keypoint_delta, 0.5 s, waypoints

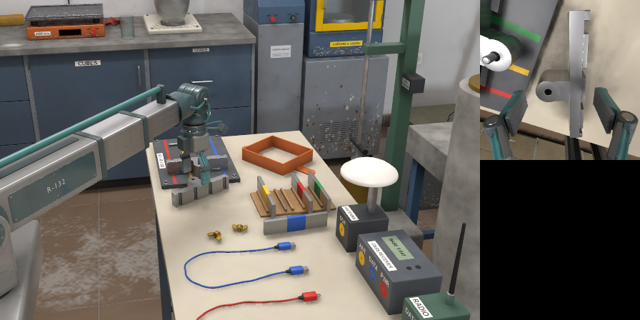R -121 746 1484, 0 100 0, 62 0 -79, 80. Base. Camera 804, 0 43 90, 100 0 0

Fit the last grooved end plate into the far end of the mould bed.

R501532500 B500500500
